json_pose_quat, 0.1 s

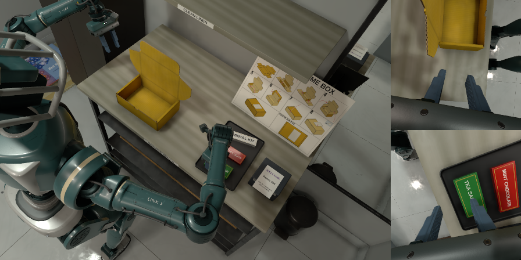R 413 -411 94, 0 0 -100, 100 -7 0, 50. L 515 197 212, -5 -37 -93, -99 14 -1, 36. Base. Camera -57 -565 1095, 46 25 -85, 60 -79 9
{"right": {"position": [0.413, -0.411, 0.094], "rotation": [0.002, 0.730, 0.684, -0.001], "gripper": 0.050}, "left": {"position": [0.515, 0.197, 0.212], "rotation": [0.143, 0.645, -0.740, 0.128], "gripper": 0.036}, "base": [0.000, 0.000, 0.000]}

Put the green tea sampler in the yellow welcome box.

{"right": {"position": [0.413, -0.412, 0.094]}, "left": {"position": [0.515, 0.196, 0.212]}, "base": [-0.004, -0.027, 0.047]}
